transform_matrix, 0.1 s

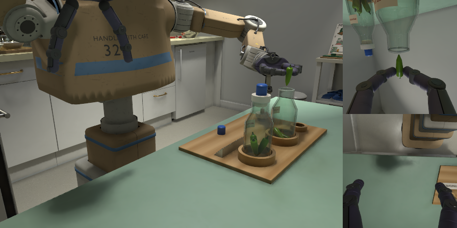R 327 -270 245, 0 0 -100, 0 100 0, 126, tips 0 -74 146, 0 74 147. L 506 139 185, 70 -71 0, 71 70 0, 10, tips 0 13 146, 0 -13 147. Base. Camera 768 -539 302, -66 69 -31, 73 69 -2
right matrix: -1.000 0.000 -0.002 0.327 0.000 1.000 -0.001 -0.270 0.002 -0.001 -1.000 0.245; gripper: 0.126; thumb: 0.000 -0.074 0.146; index: 0.000 0.074 0.147
left matrix: -0.005 0.709 0.705 0.506 -0.002 0.705 -0.709 0.139 -1.000 -0.005 -0.002 0.185; gripper: 0.010; thumb: 0.000 0.013 0.146; index: 0.000 -0.013 0.147
base: 0.000 0.000 0.000

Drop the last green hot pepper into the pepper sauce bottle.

right matrix: -1.000 0.001 -0.001 0.327 0.001 1.000 -0.001 -0.270 0.001 -0.001 -1.000 0.245
left matrix: -0.006 0.709 0.705 0.503 -0.001 0.705 -0.709 0.143 -1.000 -0.005 -0.003 0.169; gripper: 0.000; thumb: 0.000 0.009 0.145; index: 0.000 -0.008 0.145
